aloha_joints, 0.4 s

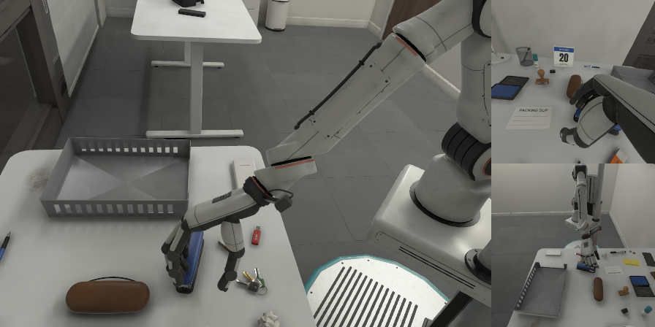R joints -50 23 120 -37 -15 76, 403 543 821, -21 43 -88, 86 50 4, 66, tips 21 23 176, 30 110 178, 6 110 177, -14 106 170, -39 114 155. Torso joints 439. Camera 144 862 1451, 40 -67 -63, -81 -58 10
[-0.873, 0.409, 2.088, -0.641, -0.265, 1.332, 0.49, 0.021, 0.023, 0.176, 0.030, 0.110, 0.178, 0.006, 0.110, 0.177, -0.014, 0.106, 0.170, -0.039, 0.114, 0.155, 0.439]

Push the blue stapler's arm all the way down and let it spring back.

[-0.865, 0.408, 2.083, -0.843, -0.245, 1.550, 0.49, 0.022, 0.023, 0.176, 0.030, 0.110, 0.178, 0.006, 0.111, 0.177, -0.022, 0.116, 0.174, -0.039, 0.114, 0.155, 0.438]
